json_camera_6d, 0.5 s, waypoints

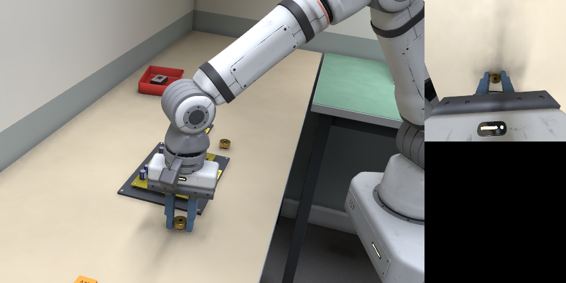R -56 142 828, -9 87 48, -99 -14 8, 25. Base. Camera 540, 9 -87 -48
{"arm": {"position": [-0.056, 0.142, 0.828], "rotation": [-0.139, 0.463, -0.875, -0.986, -0.143, 0.081], "gripper": 0.025}, "base": [0.000, 0.000, 0.000]}

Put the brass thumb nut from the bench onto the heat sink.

{"arm": {"position": [-0.057, 0.080, 0.819], "rotation": [0.424, 0.469, -0.775, -0.902, 0.135, -0.411], "gripper": 0.000}, "base": [0.000, 0.000, 0.000]}
